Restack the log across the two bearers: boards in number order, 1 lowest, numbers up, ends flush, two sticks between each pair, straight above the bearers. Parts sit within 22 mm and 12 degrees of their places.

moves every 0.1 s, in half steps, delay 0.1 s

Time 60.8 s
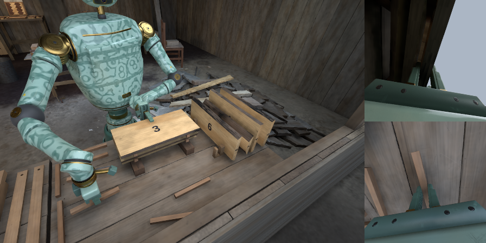C538 R426655337500600500558500419015e365593376 L468635423550500413500400500024e493615516

R501372508500452500500 L474504549500532500500
R508380526500442500500 L473500557500538500500
R515398547500438500500 L476494551500536500500e554452529
R526436577502436502500 L490470535500526500500e550448518
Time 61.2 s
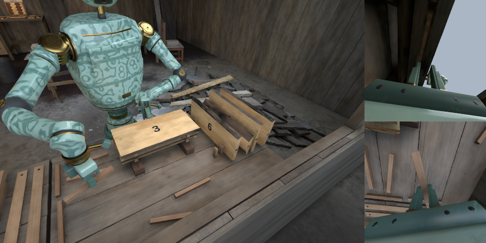C538 R427634340501600499581499441015e362586373 L463636432530500405500400500025e500611522

R535466603502434502500 L510440516500516500503e548444514
R538488617502436500500 L535410497502508498500e553430512
R540496622502436500500 L553392486509502495500e555414511
R542500622502436500500 L558398481520500487500e554398502
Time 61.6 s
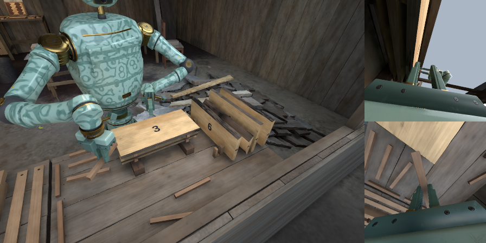C538 R433627361500600500599500483015e362585372 L467622434521502402500400498028e510599525

R540500620500436500500 L554414480533502481500e549384496
R538502617500436500500 L549440483544502475500e539376486
R536506607502440500500 L545462485553502472500
R526512581502452500500 L547486487555502470500
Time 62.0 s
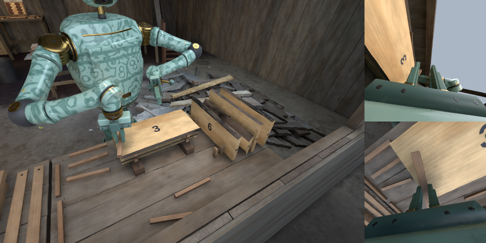C538 R442628385500600499596500529015e370589374 L478606430522524405485405473028e520575524

R516518551500464500500 L546500489555502470500
R506520525500480500500 L548508491555502470500
R503518509 L550508494557502472500
R500512500 L549508496557504474500
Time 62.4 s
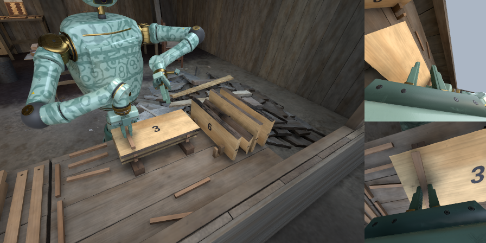C538 R445632395500600500587500549015e376593377 L490606427529557423465432436028e520547516

R500506500500500500523 L547506499557508474500
L546506503556512476500
L546506505556518480500
R498492500 L546506505551522486500
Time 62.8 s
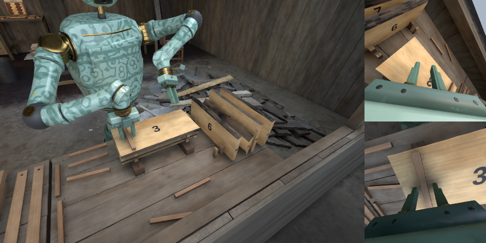C538 R445633395500600500587500549038e376594377 L499608427535578448450469420028e514530509

R500484500 L543504507546524491500
R503472494 L545502507537524496500
R506464487502504498500 L547500507530526501500
R513470466504518499500e505484493 L549502508525526506500
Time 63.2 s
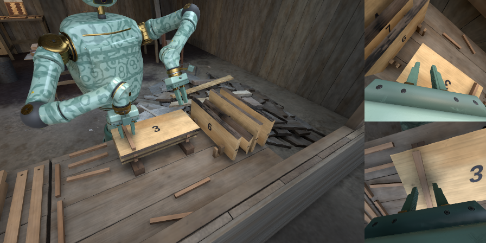C538 R445628393500600500587500548038e377590375 L509608428531589465435493424028e512527508

R520484448507536497500 L553502508525528510500
R528492436511558496500 L560502507524530512500
R531494428513574494500 L564502508526530512500
R532498426515582494500 L569500509528534513500
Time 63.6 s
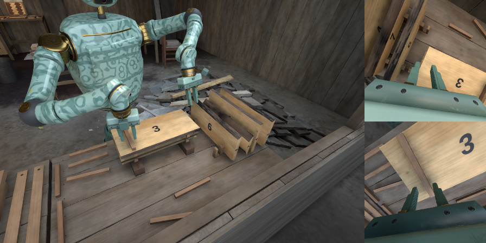C538 R451626381504600507599495512038e378588374 L521609430517596478421500438028e515533510

R532504426515582494500 L571500509528536515500
R532522426515582494500e513512508 L567500509528536515500
R534540426515582492500 L560500505526534514500
R534558426513582492500 L540498502519522509500
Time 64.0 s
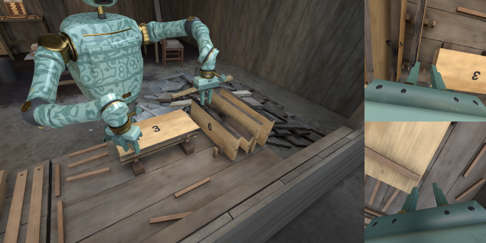C538 R458630365513598514589494455038e381589375 L535609432502600496408500460028e514542503

R532566424513584494500 L522498503510512504500
R529566432513582494500 L508498503
R525558441511576494500
R519542458509556495500
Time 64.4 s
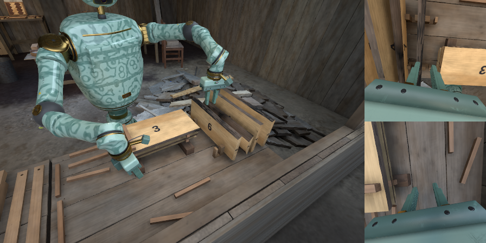C538 R464643351525596512549499413038e387593379 L538609432500600500406500465028e513544499

R510526477505534497500
R505510491500516498500
hold
hold
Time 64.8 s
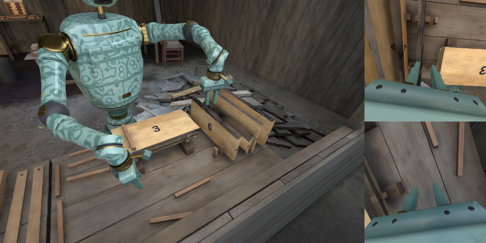C538 R466646348528596511535500406038e388593379 L538609432501600500406500465028e513544499

L500500500
hold
B502501502
B505502505
B509503508
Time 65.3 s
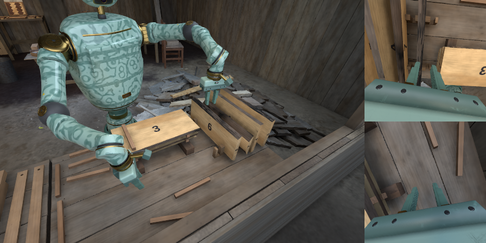C538 R466646348528596510535500406038e389594379 L538609432501600500407501465028e513544499

B513504511
B517505514
B519506516
B521507517
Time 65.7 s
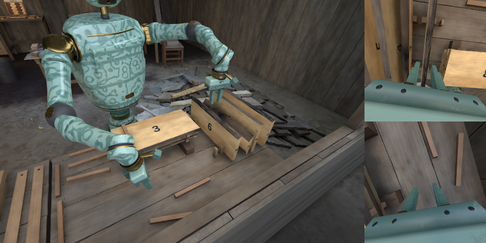C538 R478646348527596511539500408038e401594376 L547609435501600500408501461028e520544502

B522508519
B522508520
B522508519
B521507517
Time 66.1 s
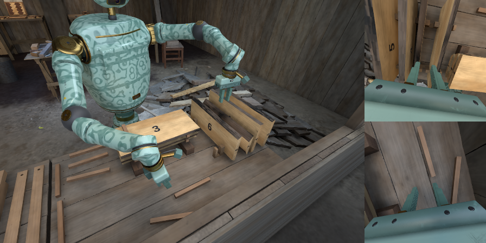C538 R495646349527596513544500410038e417594374 L559609440501600500410500456028e529544505

B519507516
B516506515
B513505512
B510503508
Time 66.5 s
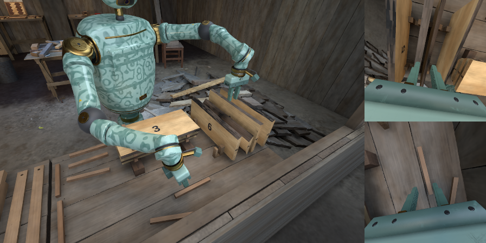C538 R509646351526596514548500412038e429593372 L569609445501600500412500452028e536544508

B506502505
hold
hold
hold
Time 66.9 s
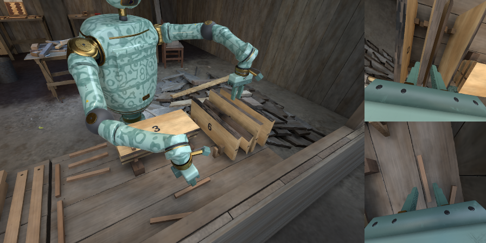C538 R513646352526596514549500413038e432593372 L572609446501600500413500451028e537544509

hold
hold
R500504502 L498510500
R498510502 L498524502
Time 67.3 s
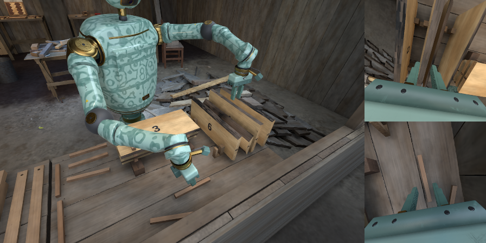C538 R513646352526596514549500413038e432594372 L572609446501600500413501451028e537544509

R498524502 L498538502
R500540502 L498544502500502502500
R502550502 L498542500
R500556500 L498538500
